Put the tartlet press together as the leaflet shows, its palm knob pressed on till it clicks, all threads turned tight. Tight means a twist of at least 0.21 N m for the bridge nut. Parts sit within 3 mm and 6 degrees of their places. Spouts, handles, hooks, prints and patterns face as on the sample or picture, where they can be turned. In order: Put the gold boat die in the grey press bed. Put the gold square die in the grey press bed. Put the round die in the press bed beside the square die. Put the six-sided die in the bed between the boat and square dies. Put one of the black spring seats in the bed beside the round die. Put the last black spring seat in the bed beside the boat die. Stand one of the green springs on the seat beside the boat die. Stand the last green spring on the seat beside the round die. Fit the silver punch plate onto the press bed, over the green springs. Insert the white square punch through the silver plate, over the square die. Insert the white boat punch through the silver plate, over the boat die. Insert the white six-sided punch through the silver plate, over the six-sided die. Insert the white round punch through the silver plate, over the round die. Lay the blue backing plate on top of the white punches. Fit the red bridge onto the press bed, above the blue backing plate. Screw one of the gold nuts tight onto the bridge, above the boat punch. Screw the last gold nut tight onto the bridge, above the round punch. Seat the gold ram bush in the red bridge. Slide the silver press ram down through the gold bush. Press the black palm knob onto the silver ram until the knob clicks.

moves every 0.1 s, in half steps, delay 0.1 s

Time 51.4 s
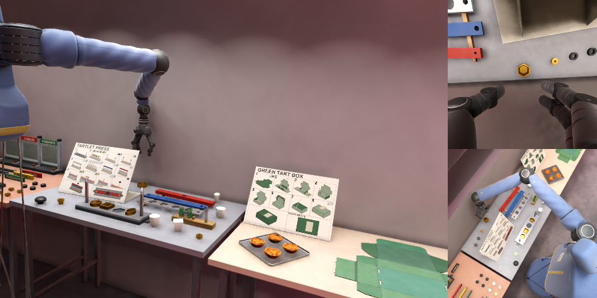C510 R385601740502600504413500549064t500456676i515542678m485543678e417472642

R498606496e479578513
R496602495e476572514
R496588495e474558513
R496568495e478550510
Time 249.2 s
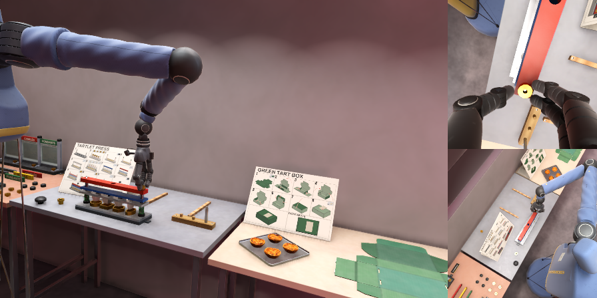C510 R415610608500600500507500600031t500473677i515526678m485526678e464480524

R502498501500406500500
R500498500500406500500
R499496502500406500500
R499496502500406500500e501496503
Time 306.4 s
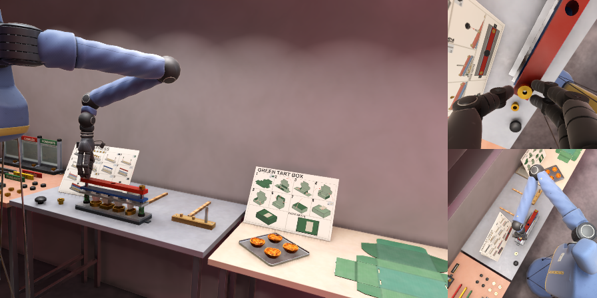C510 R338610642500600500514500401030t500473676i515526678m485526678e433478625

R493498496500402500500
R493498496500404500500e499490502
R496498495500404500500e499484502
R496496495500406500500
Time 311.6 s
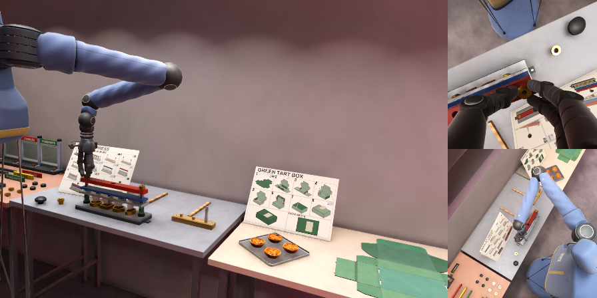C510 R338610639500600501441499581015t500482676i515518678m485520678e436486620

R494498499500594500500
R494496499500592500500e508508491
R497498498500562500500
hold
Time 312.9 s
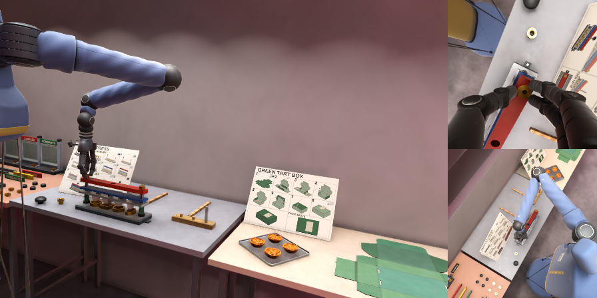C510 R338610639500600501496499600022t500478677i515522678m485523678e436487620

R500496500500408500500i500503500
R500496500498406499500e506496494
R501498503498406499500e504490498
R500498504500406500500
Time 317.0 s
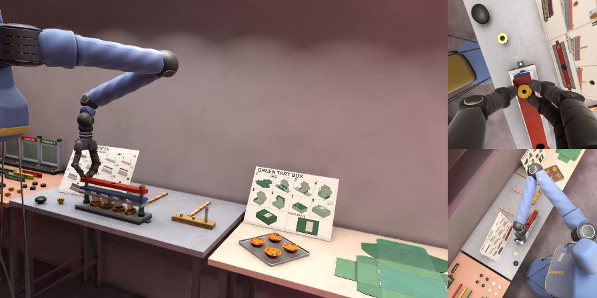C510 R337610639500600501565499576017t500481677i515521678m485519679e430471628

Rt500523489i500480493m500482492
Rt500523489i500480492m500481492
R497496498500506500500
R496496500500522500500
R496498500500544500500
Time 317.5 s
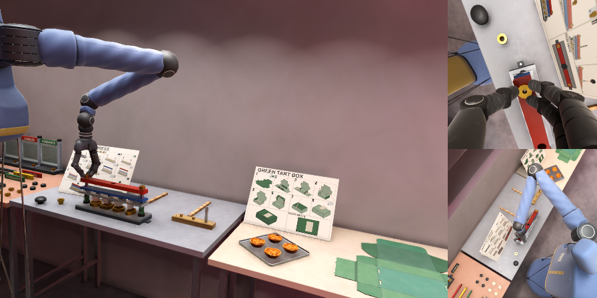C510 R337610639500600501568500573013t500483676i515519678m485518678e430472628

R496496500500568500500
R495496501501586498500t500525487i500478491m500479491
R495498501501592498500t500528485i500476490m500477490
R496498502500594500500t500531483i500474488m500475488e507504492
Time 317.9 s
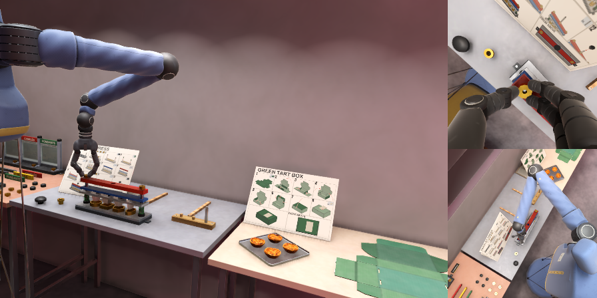C510 R337610640500600501596499527013t500483676i515519678m485518678e431474628

R496496502500596500500
R498496503500596500500i500474489e509506489
R499498502500596500500t500530484
R499496502501598498500
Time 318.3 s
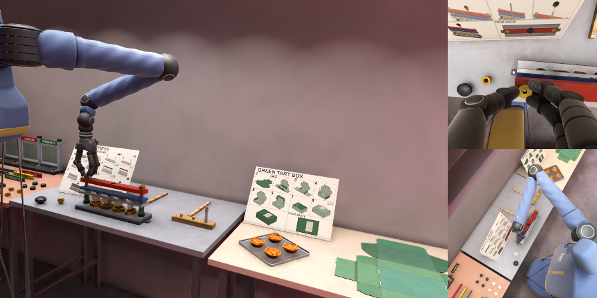C510 R337610641500600500593500464013t500483676i515519678m485517678e431475627

R499496502501598498500e508508491
R499498502501596498500
R500498500500596500500e511508485
R502496501500596500500
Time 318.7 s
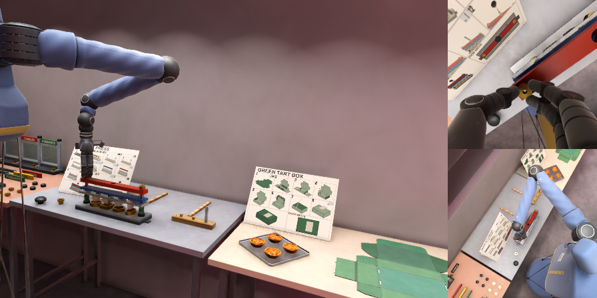C510 R337610641500600500545500411013t500483676i515519678m485517678e432478626

R502498501500596500500e512510484
R501498498501596498500
R501496498501596498500e510510487
R501496498500596500500
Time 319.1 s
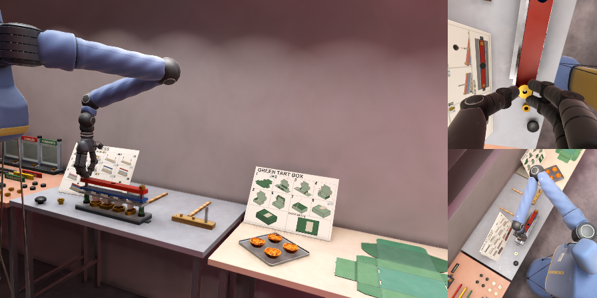C510 R338610641500600500473500404013t500483676i515519678m485517678e433480624

R502498497500596500500e512506484
R500498496501594498500
R500496496501594498500
R500496496502592501500e510506483
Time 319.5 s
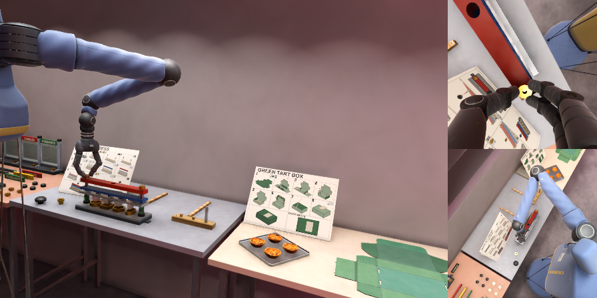C510 R339610641501600500416501446013t500483676i515519678m485517678e434482623

R499498495502592501500
R499498495500592500500
R498496496500592500500t500528485i500475489m500476489e506506490
R496498495500592500500t500523489i500479492m500480492
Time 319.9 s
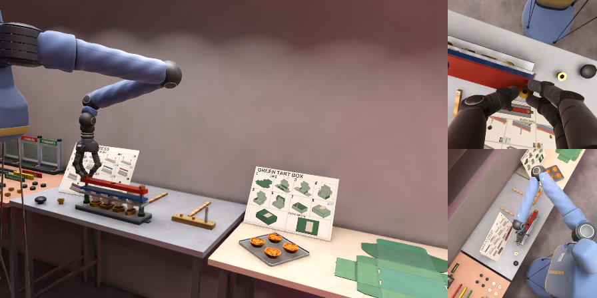C510 R339610640500600500403500523013t500483676i515519678m485518678e436484621

R498498496500568500500t500526488i500478491m500478491
R497498498500532500500t500529485i500476489m500475489
R498498499t500530484i500475488m500472487
Ri500475489
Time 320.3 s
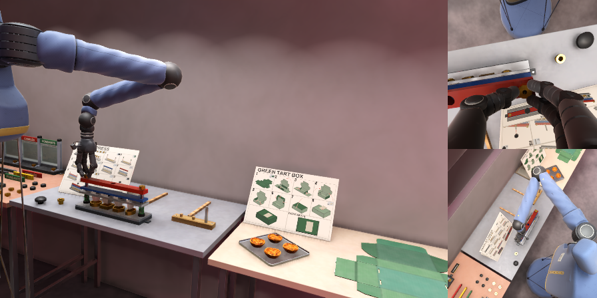C510 R339610640500600500418500558013t500483676i515518678m485519678e436485620

hold
R498498499501510498500
R498498499501520498500
R498498499502534501500
R498498499502546501500e510500487
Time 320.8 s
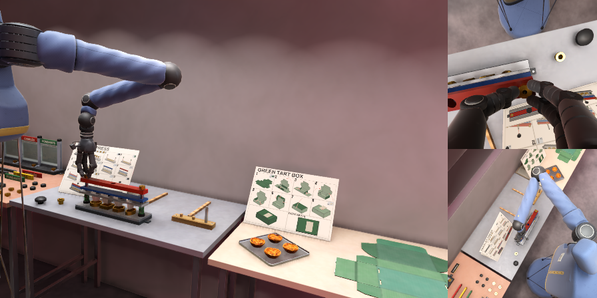C510 R339610640501600500422501563013t500483676i515518678m485519678e435485621

R498498499500538500500
hold
R500500500502508501500
R500500500
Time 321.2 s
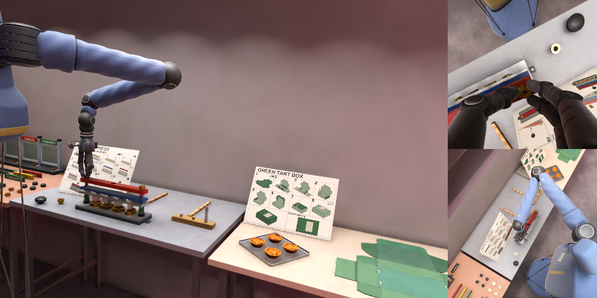C510 R338610639500600500438501578013t500483676i515517678m485520678e435485621

hold
R500500500501510498500
R498500499501522498500
R497500501502536501500t500529485i500476489m500469486
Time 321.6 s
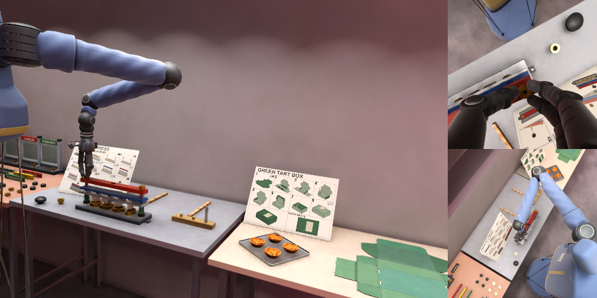C510 R338610639500600500440500580013t500484675i515517678m485520679e436485621

R499502502502546501500
R503506499501538498500t500522489i500482491m500473488
hold
Rt500523487i500483491m500472487
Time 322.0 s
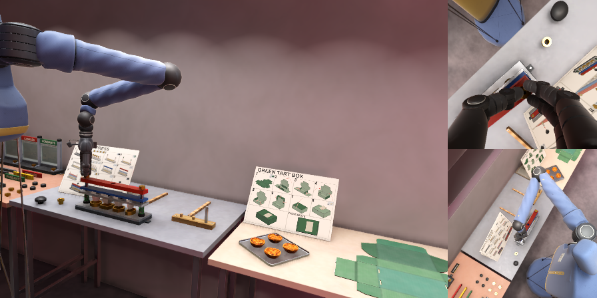C510 R337609639500600500463500593003t500490672i515510676m485520679e436486621

hold
Rt500523487
R505508499t500519490i500487494m500477491
Rt500504498i500499499m500490497
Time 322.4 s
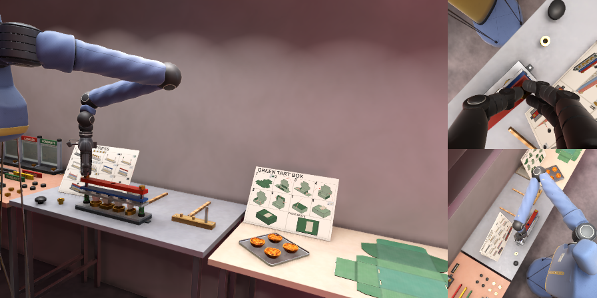C510 R337609639500600500465500594001t500490673i515509675m485518677e436486620

R505508499501498498500t500488503i500512502m500504500
R505508499501496498500t500483504i500516503m500508501
R507508500498490499500t500480504i500519503m500509501
R504508500498480499500t500479505i500519504m500508502
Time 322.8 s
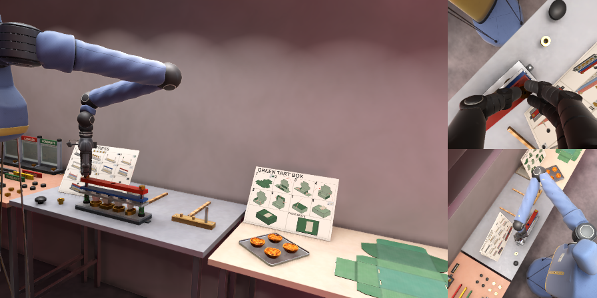C510 R338609639500600500462500593015t500481675i515514675m485522677e436486620

R505506503501460498500t500493501i500520505m500505501e500492500
R502502501501434498500t500501500i500514503m500501500
R497496501501420498500i500499500m500498499
R496496500500416500500i500494500m500498500
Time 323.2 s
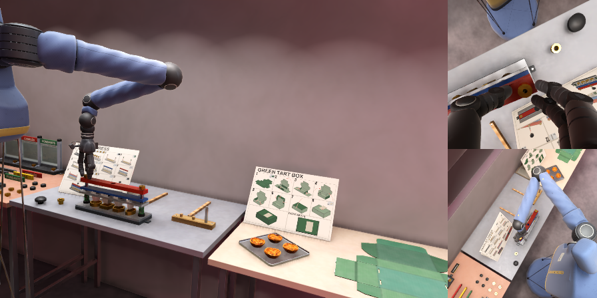C510 R339610640500600500430500572038t500470677i515533679m485528678e436485620

R497496501500416500500t500502500i500493499e505488496
R499496502500416500500t500501500
R497498501500438500500
R498500499500474500500
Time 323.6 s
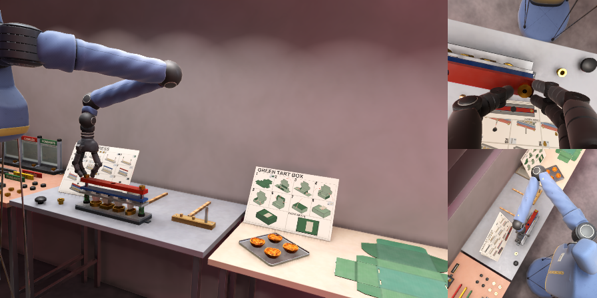C510 R339610640500600500403500523031t500473677i515527678m485526678e436483621

R498498499
hold
Rt500501500i500499500m500498500
Rt500505500i500495500m500494500
hold
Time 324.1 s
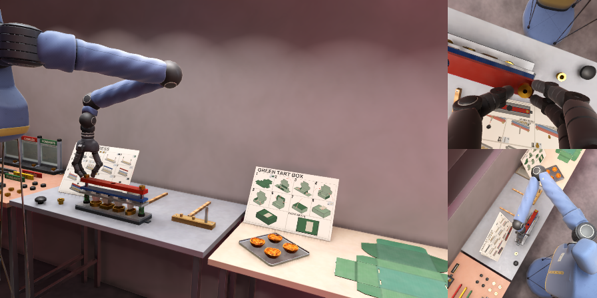C510 R339610641500600500401500512030t500473677i515526678m485525678e436483621

Rt500505500i500495500m500494500
Rt500505500i500500499m500494500
Rt500505500m500499500
Rt500505500m500500499
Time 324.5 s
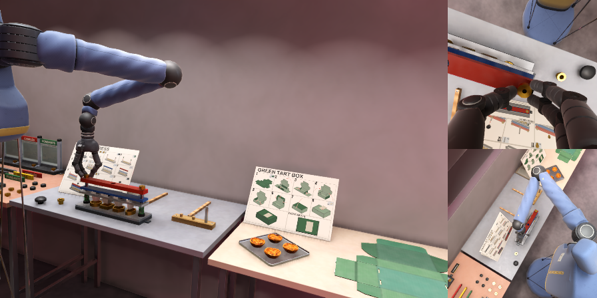C510 R339610641500600500401500512020t500480677i515523678m485520679e436483621

Rt500507497i500493498m500492497
Rt500518492i500483495m500481493
Rt500528485i500474491m500473489
hold
R498498496501512498500t500528485i500476491m500475489
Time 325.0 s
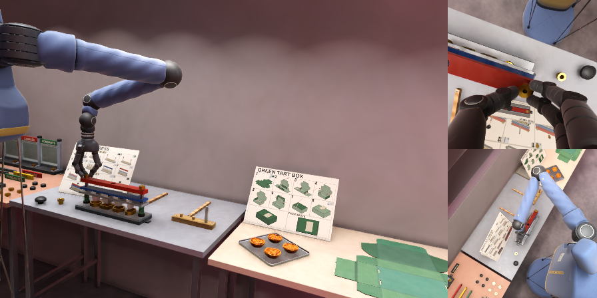C510 R339610641500600500401500512015t500483676i515521677m485518678e436483621

R498498496501530498500t500529484i500475490m500474488
R497498494500554500500
R495498493500578500500i500474489m500479490e508506491
R494498490500566500500m500483492e504504493
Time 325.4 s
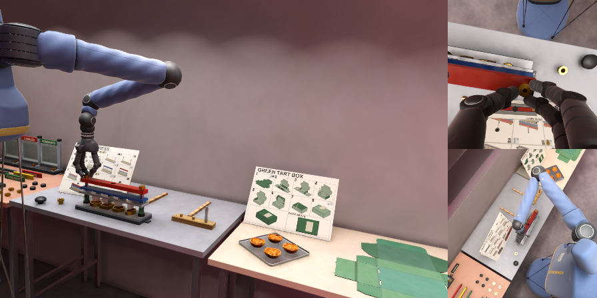C510 R339610641500600501406500534012t500483676i515521678m485513676e436484620

R494498494500532500500e507502492
Rt500523488i500478491m500479491
R498506496t500518490
Rt500519490m500479490
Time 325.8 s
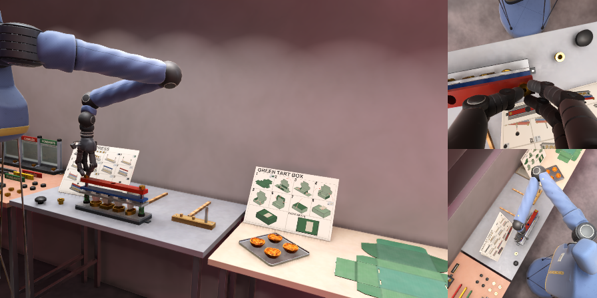C510 R339609640501600501419500559002t500491672i515518677m485514676e436484621

Rt500514493i500483493m500483493
Rt500499500i500496498m500498498
Rt500482504i500509501m500513501
Rt500477505i500513501m500517501
R499490495t500473506i500515502m500519502
R499468495t500474505i500509501m500510501
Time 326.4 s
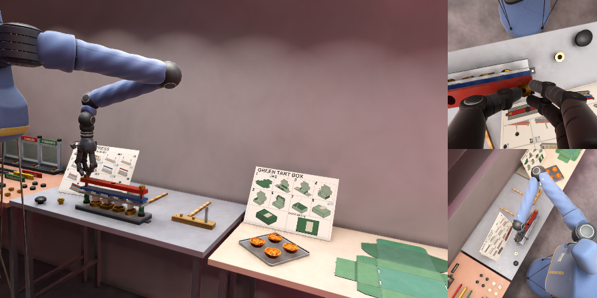C510 R339609640501600501420500559009t500489671i515520677m485519676e435484621

R478458501t500493501i500503500m500503500
R447468504500498500500t500502500
R419488508500494500500m500499500e438500570
R403512511498494499500e424518583
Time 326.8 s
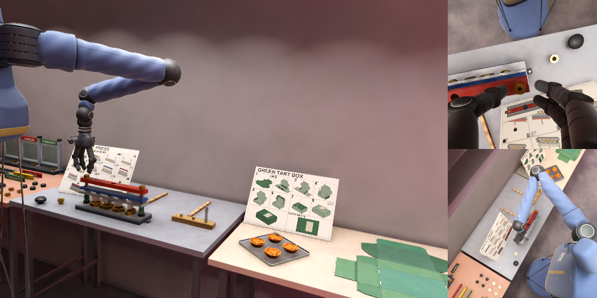C510 R334603640500600501419499559046t500464677i515531678m485532678e432481625

R401530511498494499500e419532580
R404542509500494500500e418546568
R419558504502494501500e425542556
R439574501e437544540
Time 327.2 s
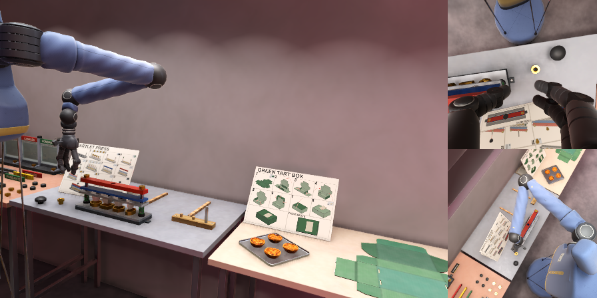C510 R313609643501600500417501555042t500467677i515531678m485531678e412487644

R462584501502498501500
R484586500
R497574498
R499554497
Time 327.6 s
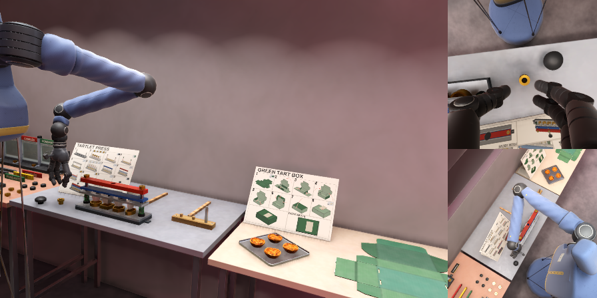C510 R304625644501600500416501554042t500467677i515531678m485531678e402500650

R499530497
hold
hold
R497500498e505496499
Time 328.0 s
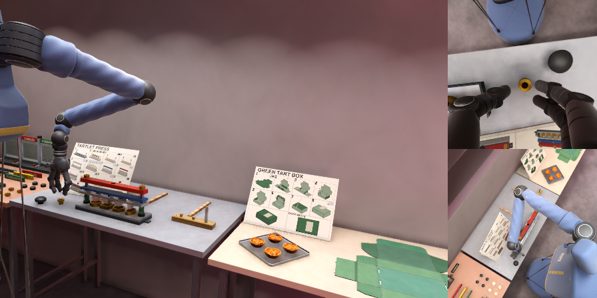C510 R304635644501600500416500554042t500467677i515531678m485531678e402506649

R497514501
R498530503
R499538502
R499538502
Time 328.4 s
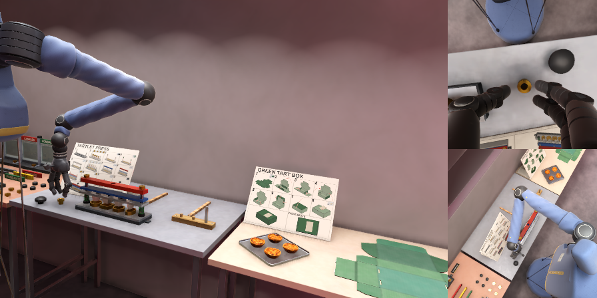C510 R304639644500600500416500554042t500467677i515531678m485531678e401508648

R498530499
R498520499
hold
R498500496
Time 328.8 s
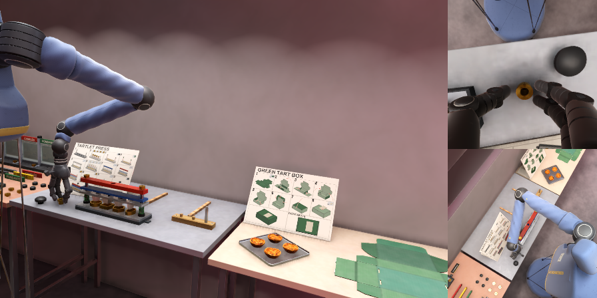C510 R304646644500600500416500554042t500467677i515531678m485531678e401513647

hold
hold
Rt500505499i500497500m500496500
Ri500496500
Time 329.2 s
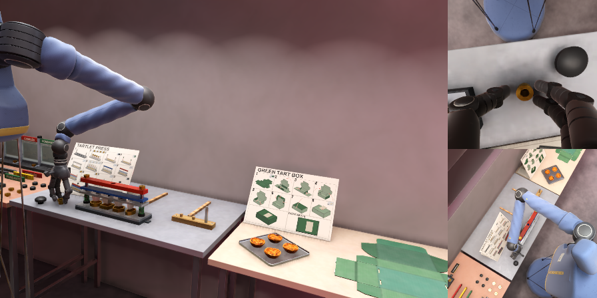C510 R304646644500600501416500554042t500467677i515531678m485531678e401513647

Rt500505500m500496500
Rt500504500i500496500m500496500
Rt500504500i500496500m500496500
R498498499t500505500i500496500m500496500
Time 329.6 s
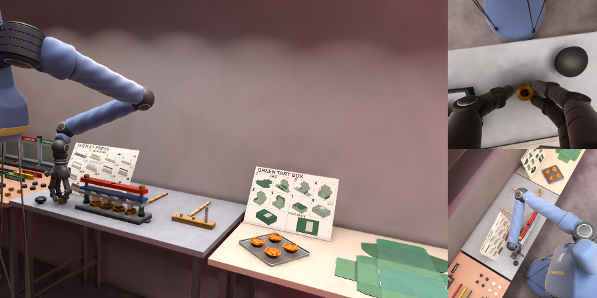C510 R304646644500600501416500554031t500473676i515526678m485526678e401513647

Rt500504500i500496500m500496500
Rt500504500i500496500m500496500
Rt500499500i500501500m500501500
Rt500507497i500495498m500495498
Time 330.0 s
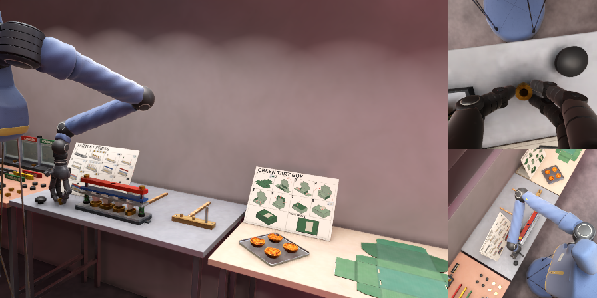C510 R304646644500600501416500554024t500477677i515523678m485523678e401513647

Rt500515494i500490496m500489496
Rt500521492i500485495m500484495
Ri500485495m500485495
Rm500484494
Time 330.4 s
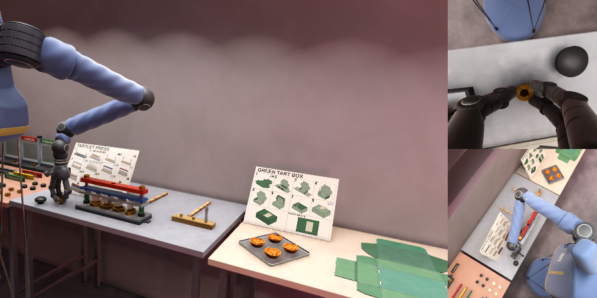C510 R304646644500600501416500554021t500479675i515522677m485522678e401513647

Ri500485495
hold
hold
R498474499e505480503
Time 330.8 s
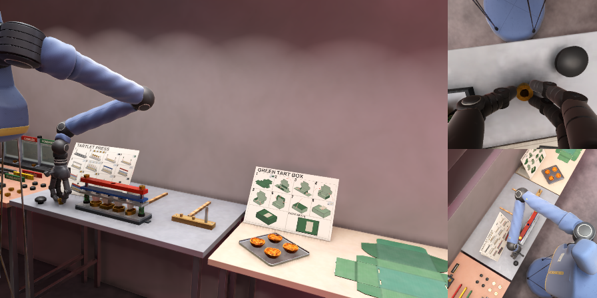C510 R304646644500600501416500554020t500479675i515522677m485522677e401513647

R498448499e509460508
R498422499e511446509
R499404497e517436507
R511396497e528426500
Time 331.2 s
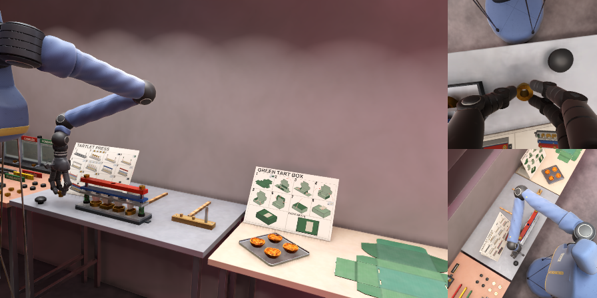C510 R304634644500600501416500554020t500479676i515522677m485522677e402506649

R523398493e538424490
R539402488e554424476
R555410486e565430460
R567420481500500500500e578434442
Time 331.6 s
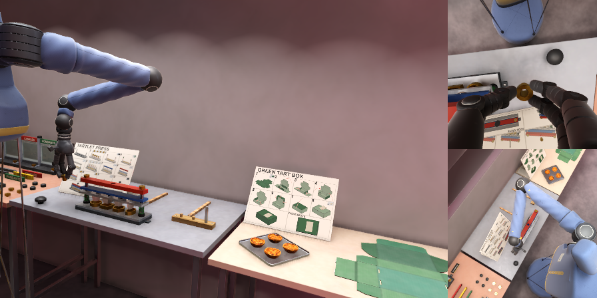C510 R312612642500600501416499554020t500479676i515522677m485522677e409489647

R576432477e589440427
R586448476e594454411
R591460475e596464399
R597474473e595476382
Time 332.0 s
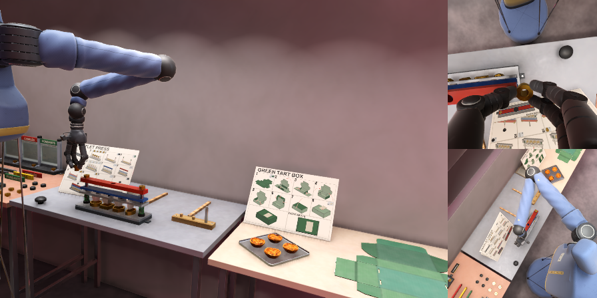C510 R327600638499600502416499553020t500479676i515522677m485522677e427476632

R598484472500500500500e591486372
R600494473e585492367
R601498471e576498362
R600496473500500500500e568494357
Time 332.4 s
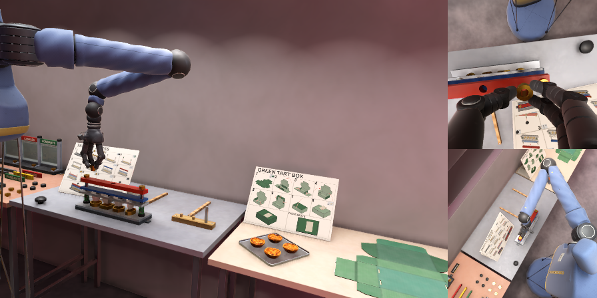C510 R352596632499600502415498553020t500479675i515522677m485522677e447473605

R597502473
R589512475
R574522481
R539532488
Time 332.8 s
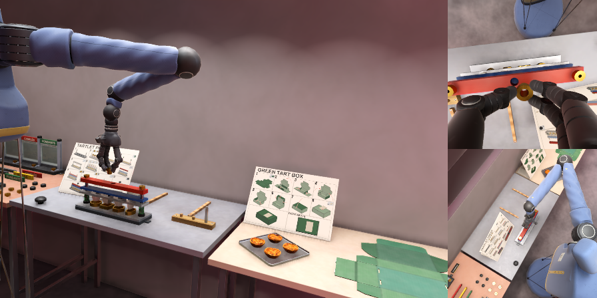C510 R374598626498600502415497553020t500479676i515522677m485522677e459473576

R512534495
R497520501
R496504500
hold
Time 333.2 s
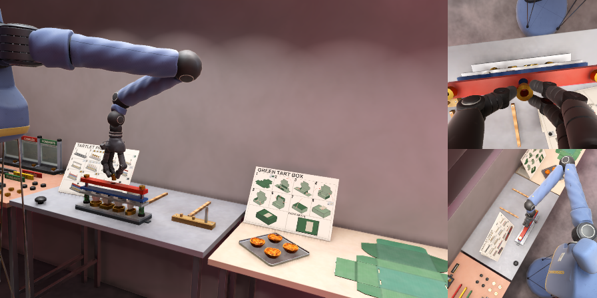C510 R377605626498600501415498553020t500479676i515522677m485522677e460476570

hold
hold
hold
R495506497
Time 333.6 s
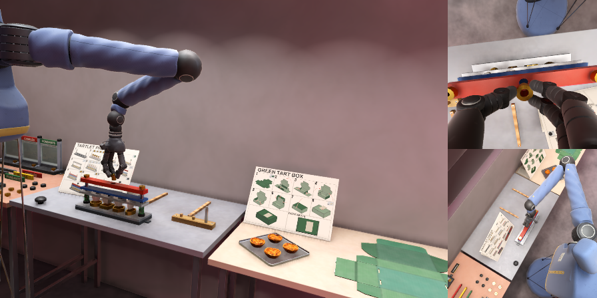C510 R377604625499600502415498553020t500479676i515522677m485522677e460476570

R493512491e504502493
R493512491
R496508495
R498506496
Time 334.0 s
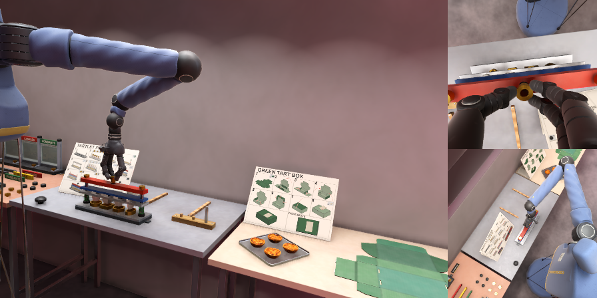C510 R377607624499600502415498553020t500479676i515522677m485522677e460477571

R497502498502498501500
R497500498502484501500
R498500499500470500500
R497500501500458500500
